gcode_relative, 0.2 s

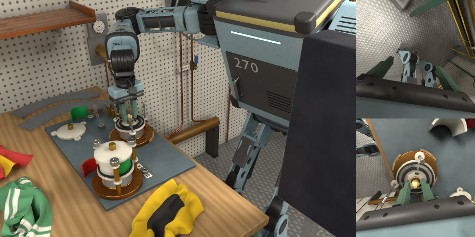R 403 -321 900, 0 0 -100, 99 -13 0, 28. L 153 222 708, 8 -29 -95, 37 -88 30, 110. Base. Camera 976 542 1487, -59 -63 -51, -72 69 -3

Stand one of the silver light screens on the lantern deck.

T1 G91 G1 X0.1 Y0.1 Z3.7 A0.0 B0.0 C0.0 S33.1
